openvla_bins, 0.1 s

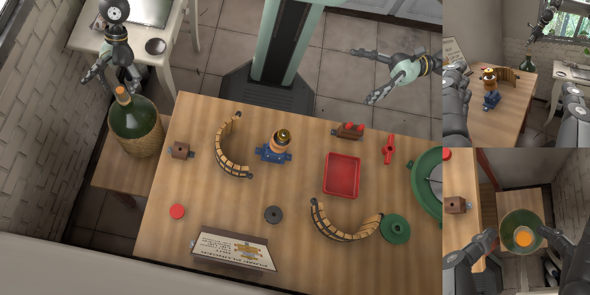R -303 -178 1016, -14 75 65, -97 -23 5, 56, tips 0 -37 145, 23 99 132, 0 36 147, -23 102 129. L 396 -203 949, -99 15 -2, -15 -92 37, 126, tips 0 76 145, 23 -74 147, 0 -74 147, -23 -74 147. Camera 1089, 3 -34 -94

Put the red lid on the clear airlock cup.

136 143 125 127 128 128 141 128 128 128 128 128 128 128 128 128 128 128 128 128 128 128 128 128 128 255 128 128 128 128 128 128 128 128 128 128 128 128
